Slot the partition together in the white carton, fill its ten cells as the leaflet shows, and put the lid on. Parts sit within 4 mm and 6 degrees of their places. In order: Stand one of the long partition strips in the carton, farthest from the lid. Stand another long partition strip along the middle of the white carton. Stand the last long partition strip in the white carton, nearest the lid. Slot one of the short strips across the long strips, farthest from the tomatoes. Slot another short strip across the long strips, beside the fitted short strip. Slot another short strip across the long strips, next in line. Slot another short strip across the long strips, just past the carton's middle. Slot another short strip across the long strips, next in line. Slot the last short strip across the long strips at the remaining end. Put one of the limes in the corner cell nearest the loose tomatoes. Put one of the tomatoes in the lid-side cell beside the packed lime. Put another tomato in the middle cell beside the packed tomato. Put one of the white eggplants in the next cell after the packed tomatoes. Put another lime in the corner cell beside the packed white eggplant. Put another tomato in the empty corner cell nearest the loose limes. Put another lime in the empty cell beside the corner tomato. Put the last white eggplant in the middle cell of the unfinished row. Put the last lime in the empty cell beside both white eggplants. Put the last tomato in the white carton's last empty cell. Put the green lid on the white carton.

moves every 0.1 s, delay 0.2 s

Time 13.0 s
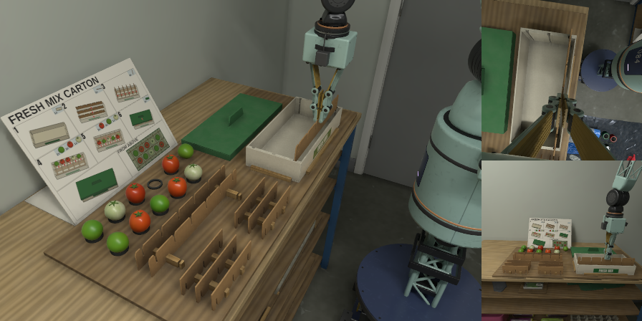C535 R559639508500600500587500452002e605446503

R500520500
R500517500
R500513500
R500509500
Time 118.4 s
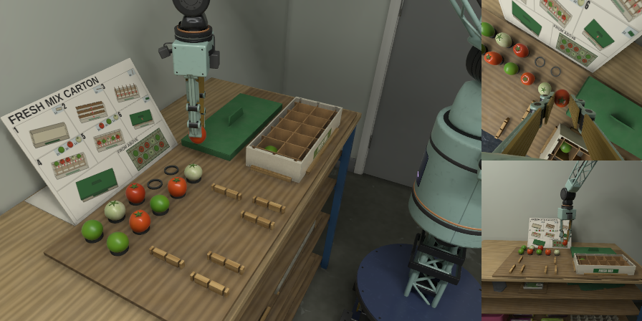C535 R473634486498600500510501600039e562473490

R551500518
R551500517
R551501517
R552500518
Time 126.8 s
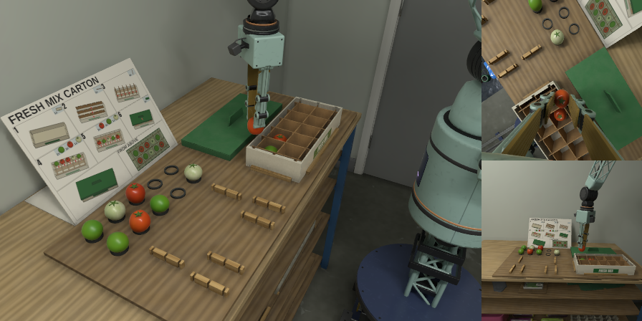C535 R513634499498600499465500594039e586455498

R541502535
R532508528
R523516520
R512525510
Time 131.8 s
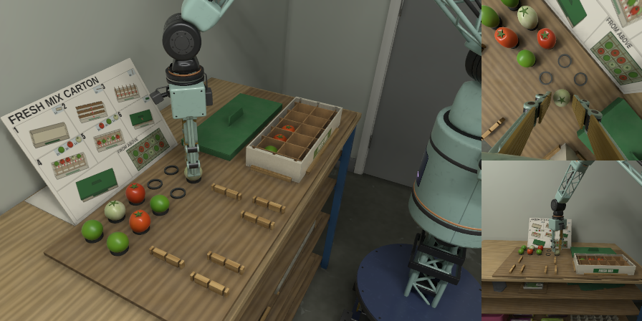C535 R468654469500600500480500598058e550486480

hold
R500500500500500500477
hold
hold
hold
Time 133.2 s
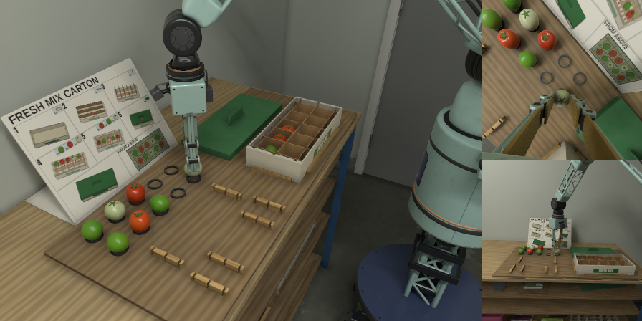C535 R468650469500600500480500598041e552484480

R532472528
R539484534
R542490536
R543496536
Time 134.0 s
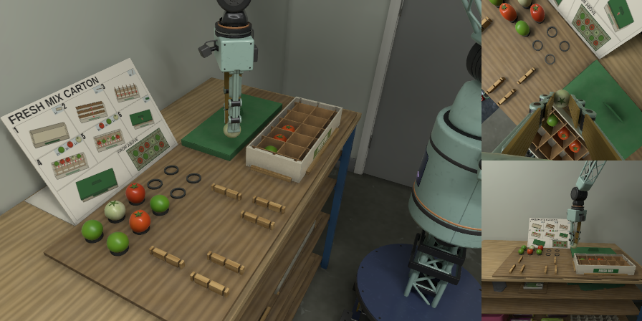C535 R496634493498600499480501598041e576462493

R544500536
R544500536
R543500536
R542501536
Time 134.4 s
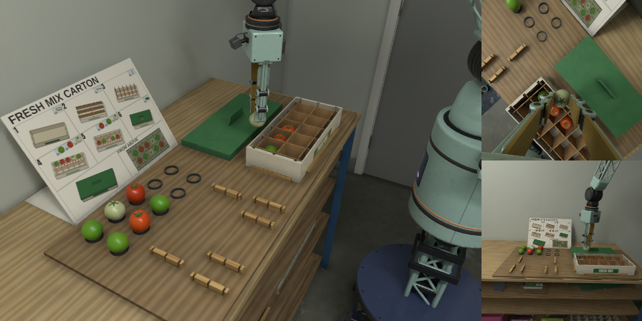C535 R515634508498600499480501598041e586456502

R543501536
R542501536
R541502534
R532508527
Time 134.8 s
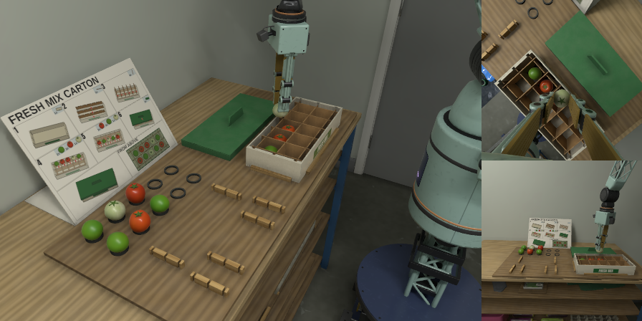C535 R533634523498600498480501598041e596451510

R522515518
R510525509
R503530503
R500526500
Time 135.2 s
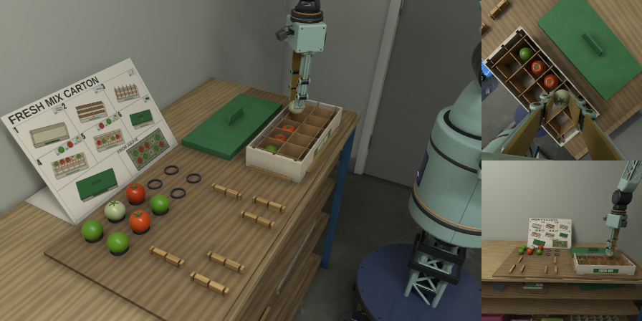C535 R545638533499600499480501598041e600449517

R500517500
R500507500
R499502500500500501510
R501500500500500500509
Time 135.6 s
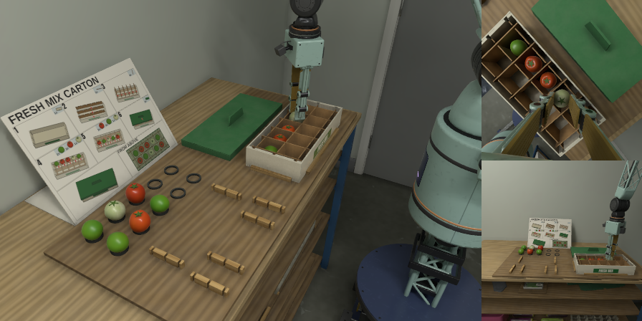C535 R546648533500600500480500598041e590455520

hold
R500500500
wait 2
R499492499500500500508
R496485496
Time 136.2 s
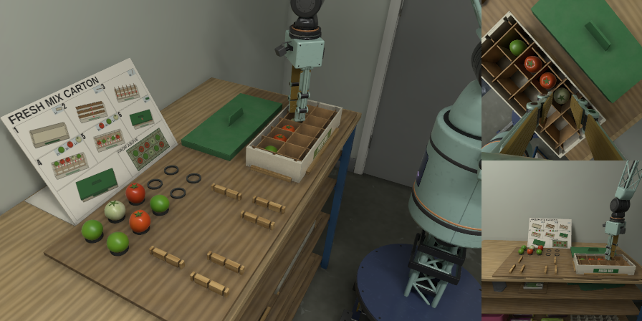C535 R546648533500600500480500598050e590455520

R486481485
R473484473
R465490464
R462496462500499500500
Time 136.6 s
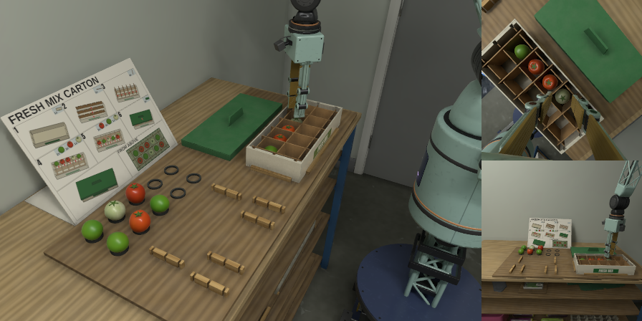C535 R543643531500600500480500598058e594452517

R461500461
R461501460499498501500
R461500460
R461501460498499501500
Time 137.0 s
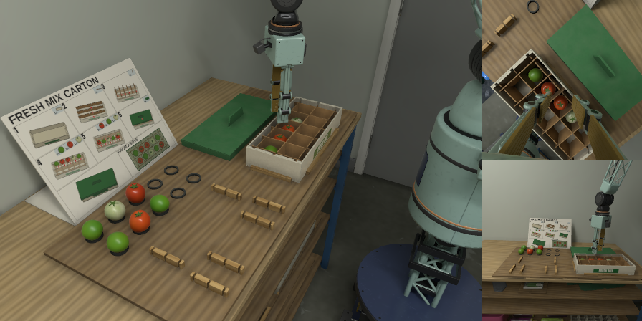C535 R528640515501600502480499598058e588455506

R460501460498499501500
R460501460
R461501460498499502500
R461501460498498502500
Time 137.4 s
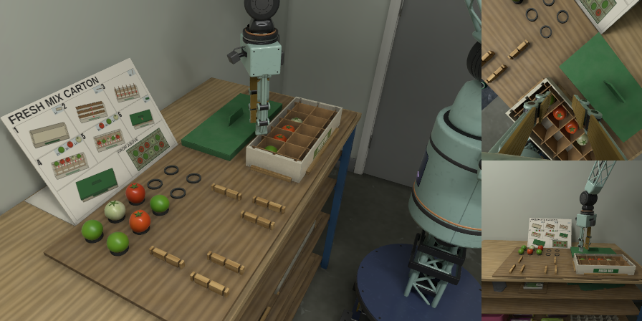C535 R511640499501600502478499597058e579460496

R461501460
R461501460
R461501461498499502500
R461501461
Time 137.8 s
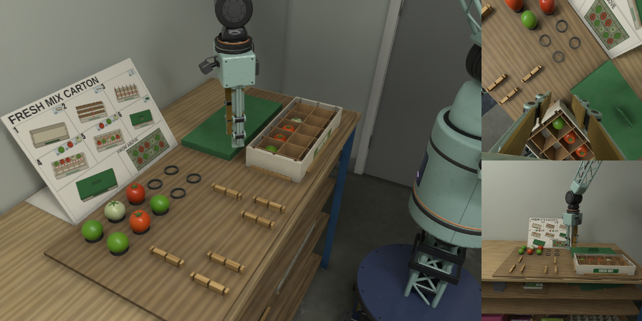C535 R494640481501600502476499597058e571466487

R461501461
R461501460499499502500
R460501460499498502500
R460502461
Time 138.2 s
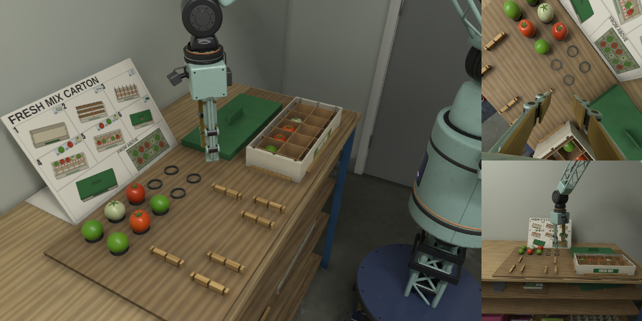C535 R478640465501600501475499597058e562475478

R461504461
R462508462498499502500
R467514467498498502500
R475520476
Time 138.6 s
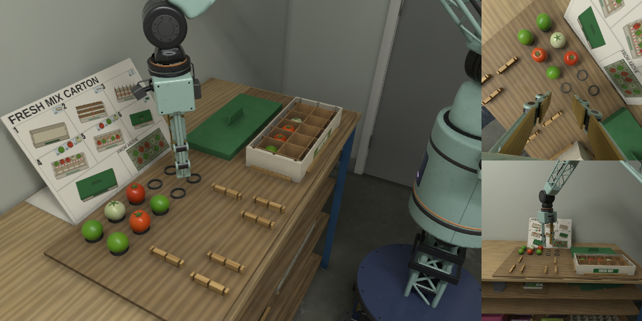C535 R461640448501600501474499596058e553486468

R485520485
R493516494499500502500
R499508500
R500503501
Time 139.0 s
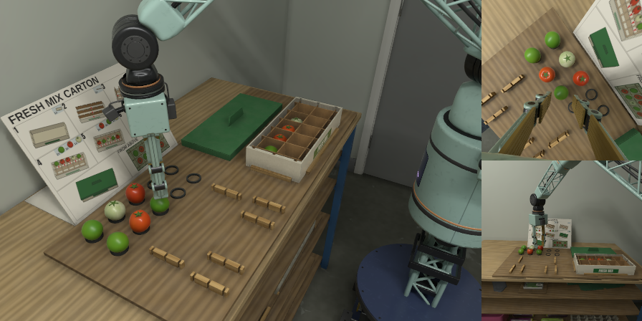C535 R450647437501600501472500596058e545497462

hold
hold
hold
hold
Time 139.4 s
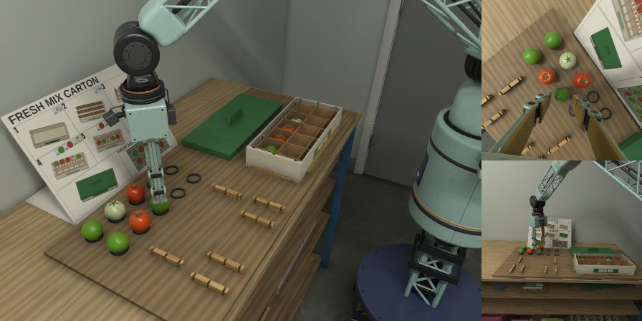C535 R450649437500600500472500596058e544498461

hold
R500504500
R499508500
R499512500
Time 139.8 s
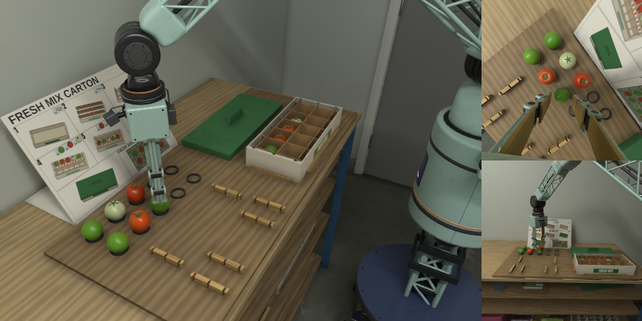C535 R450649437500600500472500596058e544498462

R499512500
R500509499
R500507499
hold
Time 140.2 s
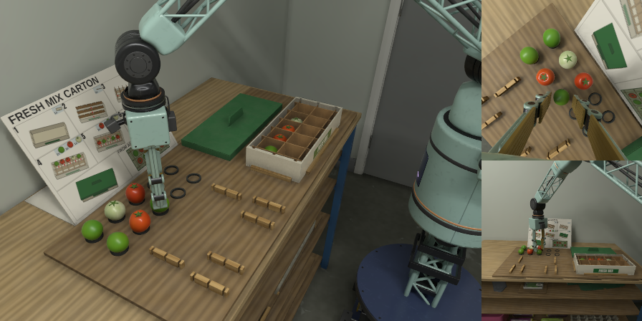C535 R450654437500600500472500596058e543500461

hold
hold
R500500500500500500475
hold
hold
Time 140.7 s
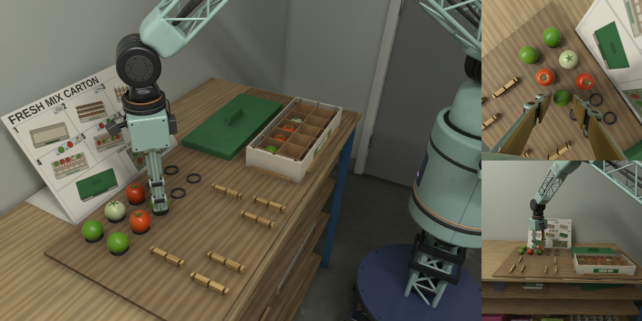C535 R450655436500600500472500596058e542501461

hold
hold
hold
hold
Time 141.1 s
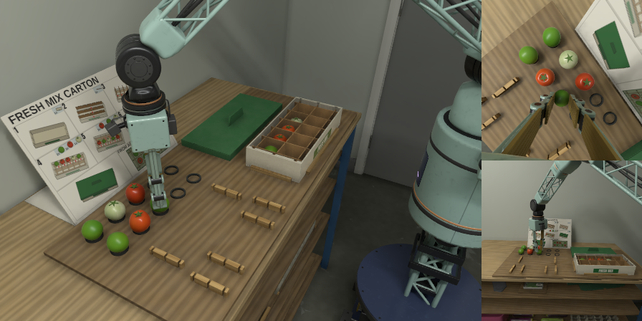C535 R450655436500600500472500596038e542501461

hold
R500491500
R501481501
R504467505
R509459510
R520461521
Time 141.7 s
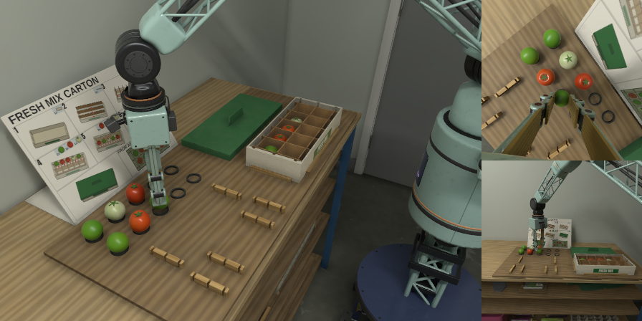C535 R450652437500600500472500596038e543499461

R530472532
R536484539
R538490541
R538495541
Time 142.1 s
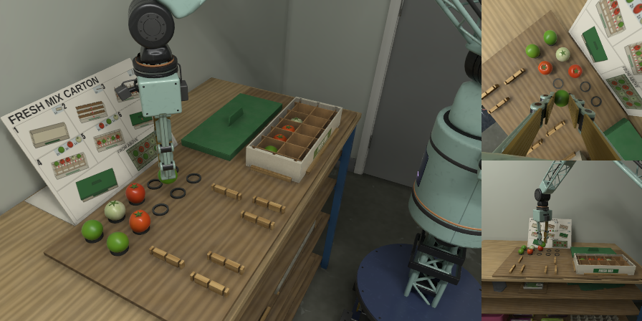C535 R458637445498600500472500596038e554485467

R538498542
R538500542
R539500543
R539499542
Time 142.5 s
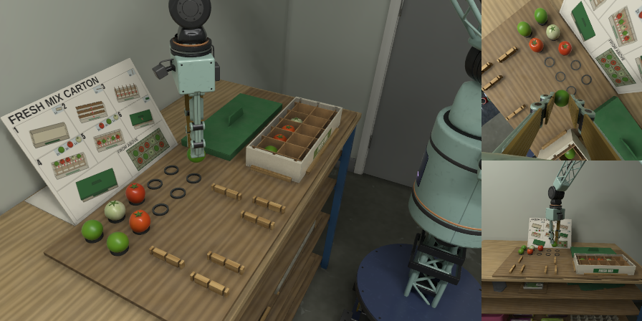C535 R474634462498600499472500596038e564473478

R539500541
R538500542
R539500542
R538500542
